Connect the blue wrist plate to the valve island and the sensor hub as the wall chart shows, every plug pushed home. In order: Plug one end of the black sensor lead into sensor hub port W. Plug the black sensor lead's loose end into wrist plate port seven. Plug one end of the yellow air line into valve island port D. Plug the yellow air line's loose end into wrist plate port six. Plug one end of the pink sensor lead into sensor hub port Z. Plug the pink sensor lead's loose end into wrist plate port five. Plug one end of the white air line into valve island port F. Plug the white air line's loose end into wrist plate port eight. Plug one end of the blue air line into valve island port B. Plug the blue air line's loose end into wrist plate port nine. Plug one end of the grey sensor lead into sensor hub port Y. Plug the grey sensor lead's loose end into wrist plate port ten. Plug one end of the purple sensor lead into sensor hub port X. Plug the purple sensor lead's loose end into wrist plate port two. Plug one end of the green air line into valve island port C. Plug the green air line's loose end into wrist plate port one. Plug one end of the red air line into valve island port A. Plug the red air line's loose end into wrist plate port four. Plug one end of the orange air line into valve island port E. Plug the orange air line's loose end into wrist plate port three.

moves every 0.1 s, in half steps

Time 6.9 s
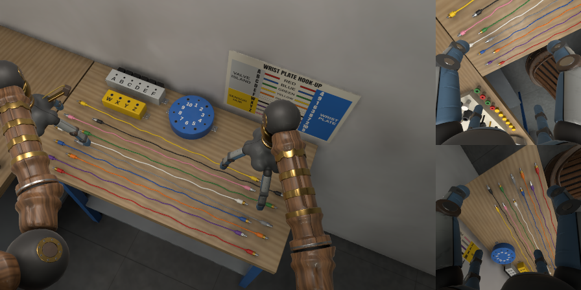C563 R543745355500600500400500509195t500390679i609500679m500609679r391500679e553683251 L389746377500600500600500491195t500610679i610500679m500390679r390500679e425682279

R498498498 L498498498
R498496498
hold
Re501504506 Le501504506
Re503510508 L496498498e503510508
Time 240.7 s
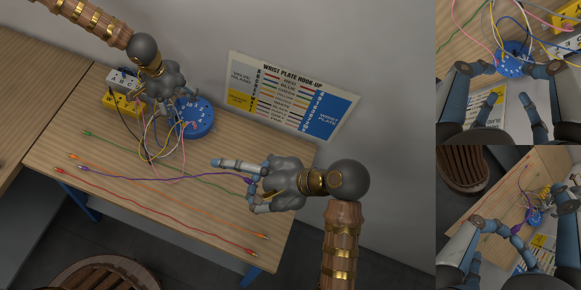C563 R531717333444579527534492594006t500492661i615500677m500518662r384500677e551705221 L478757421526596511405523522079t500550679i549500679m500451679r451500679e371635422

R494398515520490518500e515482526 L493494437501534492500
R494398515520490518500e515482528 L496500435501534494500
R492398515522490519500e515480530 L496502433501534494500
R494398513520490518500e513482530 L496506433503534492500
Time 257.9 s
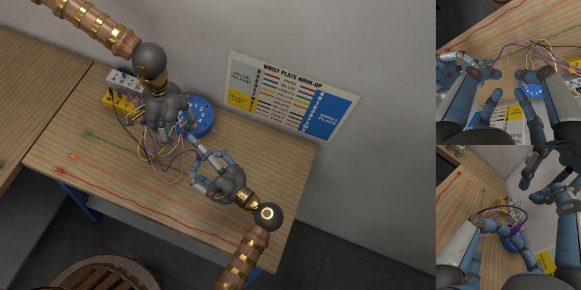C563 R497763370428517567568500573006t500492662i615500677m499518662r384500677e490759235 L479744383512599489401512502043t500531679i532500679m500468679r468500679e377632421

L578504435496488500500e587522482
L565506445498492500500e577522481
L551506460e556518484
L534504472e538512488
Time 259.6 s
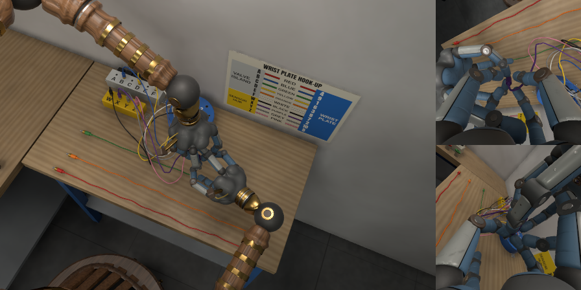C563 R497763370428517567568500573006t500492662i615500677m499518662r384500677e490760235 L498755371513598488401513496034t500526679i527500679m500473679r473500679e400643415

Lt500493497i489500495m500511495r511500495
L496500500t500498499i497500499m500503499r503500499
Lt500495498i492500497m500507497r507500497
Lt500499502i500500503m500499503r499500503
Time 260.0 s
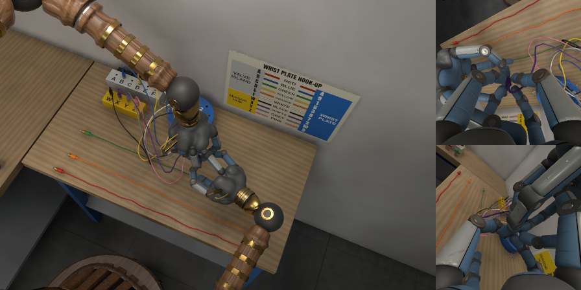C563 R497763370428517567568500573006t500492662i615500677m499518662r384500677e490760235 L498757371513598489401513496021t500521677i519500677m500480676r480500676e400644415

Lt500499502i499500502m500500502r500500502
Lt500498502i499500502m500500502r500500502
Lt500495500i497500501m500503501r504500501
Lt500495500i496500501m500504501
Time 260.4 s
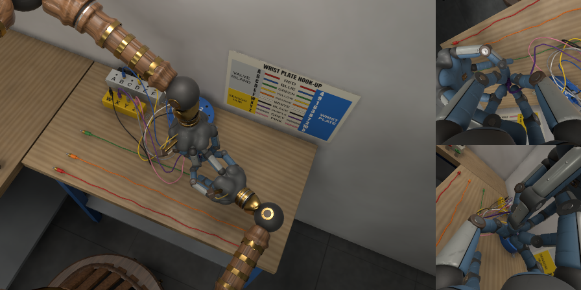C563 R497763370428517567568500573006t500492662i615500677m499518662r384500677e490760235 L498757371513598489401513496018t500519679i517500678m500481678r481500679e400644415

Lt500494500i501500500m500505500r505500500
Lt500500499m500506500r506500500
Lt500501499m500506500r506500500
Lt500494498i495500498m500505497r505500497
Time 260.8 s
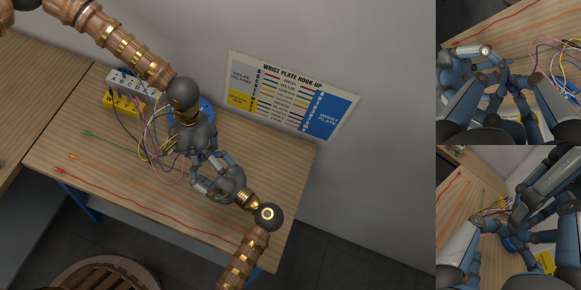C563 R497763370428517567568500573006t500492662i615500677m499518662r384500677e490760235 L498757371513598489401513496011t500516680i517500679m500485680r485500680e400644415

Lt500487494i486500493m500513491r513500491
Lt500482491i479500488m500520486r520500486
Lt500482490i478500487m500522486r522500486
Lt500483490m500522486r521501486
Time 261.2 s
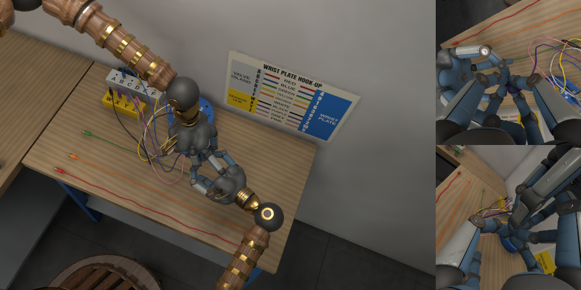C563 R497763370428517567568500573006t500492662i615500677m499518662r384500677e490760235 L498757371513598489401513496008t500514679i515499678m500486679r487499678e400644415

hold
hold
Rt500503498m500492495
Rt500499500m500499500
Rm500501500
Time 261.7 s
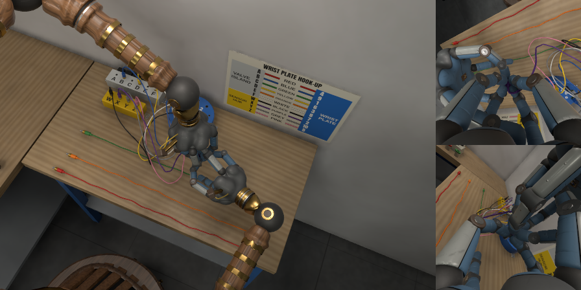C563 R497763370428517567568500573007t500491662i615500677m499518662r384500677e490759235 L498757371513598489401513496008t500514679i515499678m500486679r487499678e400644415

Rt500498500m500502500
Rt500498500m500502500
Rt500497500m500503500
Rt500489500i513500493m501507500r488500493
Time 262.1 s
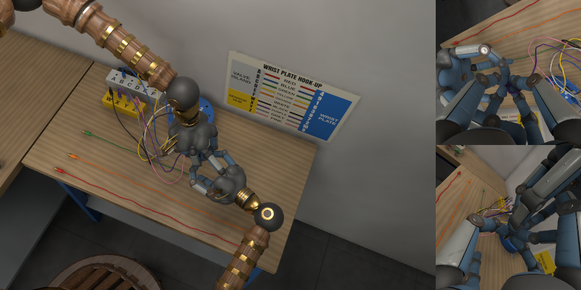C563 R497763370428517567568500573012t500489662i615500677m499521662r384500677e490760235 L498757371513598489401513496008t500514679i515499678m499486679r487499678e400644415

Rt500490501i517500491m501508501r483500491
Rt500492501i517500490m501507501r480500488
Ri514500490m501502501r484500489
Ri516500488m500498500r488500490
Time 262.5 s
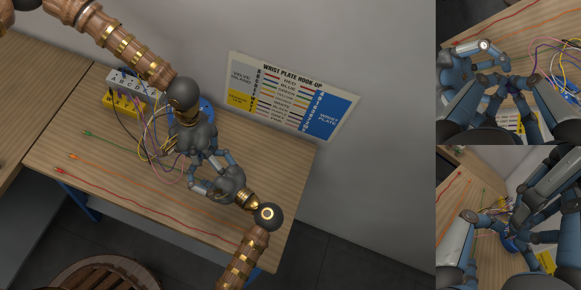C563 R497763370428518567568500573031t500478663i627500671m500528663r363500665e490760235 L498756371513598489401513496008t500514679i515499678m499486679r487499678e401644415

Ri516500489m500495500r492500493
Ri519500486m500495500r495500496
Ri521500484
R503494492i523499481r499500499 L494506501
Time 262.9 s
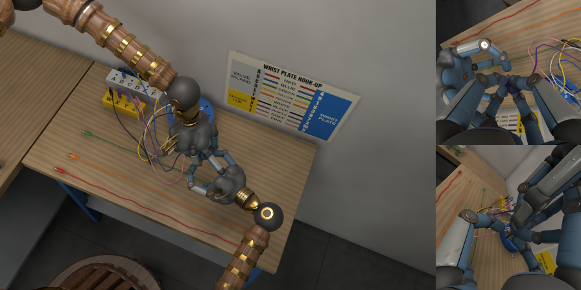C563 R497764370428518567568500573026t500478663i631500669m500523663r354500658e490759235 L498756371513599489401513496008t500514679i515499678m499486679r487499678e401643415

R512490485i524499479 L487510507
R525486473i527499475 L480516516
R539484462i529500472 L475520525
R552482454502498498500t500501500i519500484m500498499 L471522537498498498500e468514514
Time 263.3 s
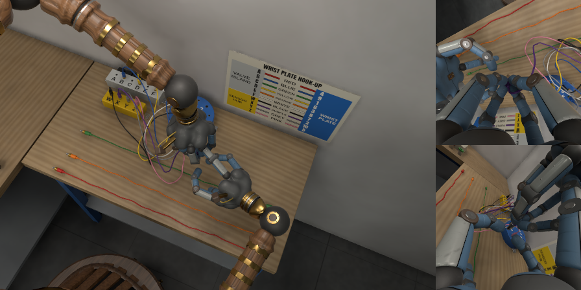C563 R500763366428520567568500573025t500478663i631499669m500523663r354500658e492759232 L496757373512599490401512496008t500514679i515499678m499486679r487499678e398644416

R566484449497496490500t500504498i512500490m500493496r504500503 L470526551500496498500e466512514
R570492456494494483500t500501500i515500488m500498499r500500501 L475526561502494498500
R555508474486492478500t500504498i501500499m500494497r504500503e584454486 L487518561504492498500
R546512489483490474500t500499501i505500496m500502502r498500498 L498508564506490499500
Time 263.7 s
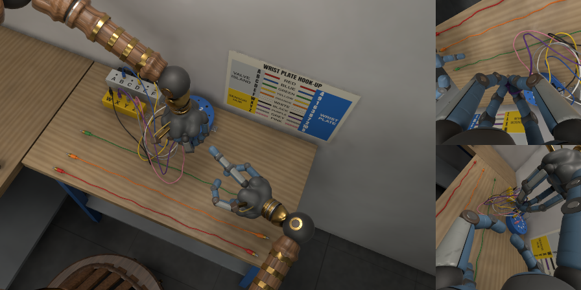C563 R516763356430535562565497576018t500480662i642500661m500518661r356500659e507751227 L491762386513599492401512492008t500514679i515499678m499486679r487499678e392645418

R541512491483492472500 L505504563508490501500
R539512491483492470500r497500498 L509502561508490501500e508502497
R541512491481492470500 L511502560508488501500e513502495
R541512493481492470500 L511502562508488501500e515508496
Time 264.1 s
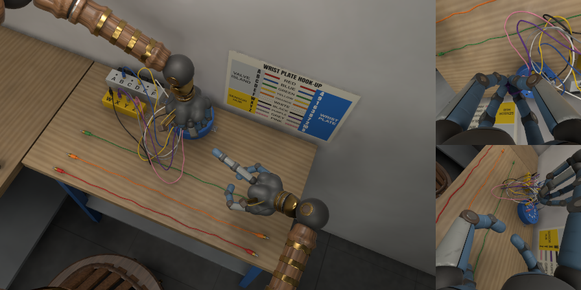C563 R526767354436558551558494581021t500479662i646500657m500520662r354500657e522741227 L494763401513599498402512484008t500514679i515499678m499486679r487499678e393646418

R541512493483492470500 L511502562508488501500e519506494
R539512493483492470500 L511502562510488501500
R539512491481492470500 L513502562510490501500
R539512491481492470500 L513502560508490501500
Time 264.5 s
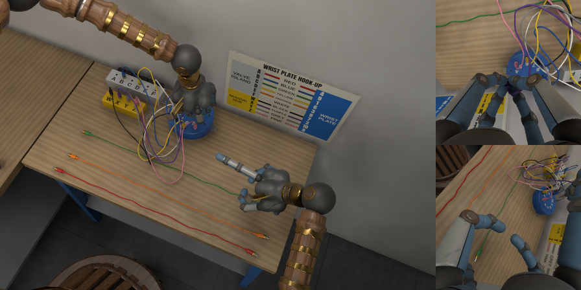C563 R535771352446575539552492585021t500479662i646500657m500520663r354500658e533731229 L496764413511599504403512477008t500514679i515499678m499486679r487499678e396647417

R539512493482492468500e548450522 L511502560508488501500
R539512493482492468500e544450523 L511506560510488501500
R537512492481492470500e539454527 L511510560510490501500
R539514493481492470500 L510520556508490501500
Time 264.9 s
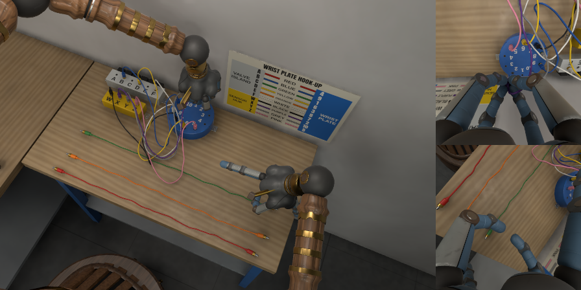C563 R546775350466591523544494590021t500479662i646500657m500520663r354500658e543721233 L500766429508599512406512469008t500514679i515499678m499486679r487499678e400650416

R539514493481492470500 L508532549506490499500e529532489
R539514493483492470500 L507542539506494499500
R537520492483492470500 L507550529506496501500
R533538494483494472500 L502552518
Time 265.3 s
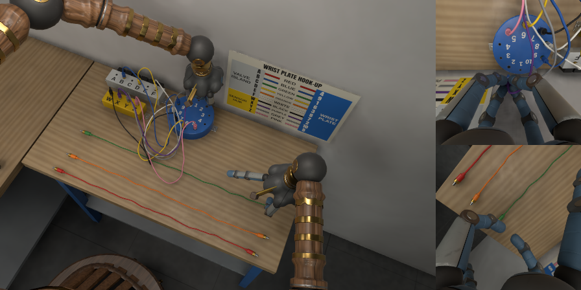C563 R557780348487599508537497593021t500479662i646500657m500520663r354500658e548714239 L503776439507599516407512464008t500514679i515499678m499486679r487499678e405658413

R529566493485494476500 L501546510
R519578496490496483500e496506530 L499534506
R506572497495498489500 L498522500
R498554498 L498510498
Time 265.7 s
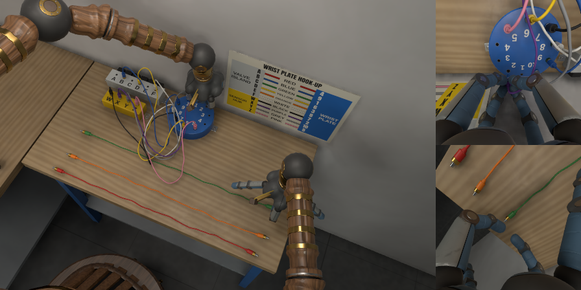C563 R562795347500600500533501594021t500479662i646500657m500520663r354500658e548715244 L503784441507598516407512464008t500514679i515499678m499486679r487499678e407664412

R496536498 L498502498
R496518498 L496498498500500498500
R496506500
hold
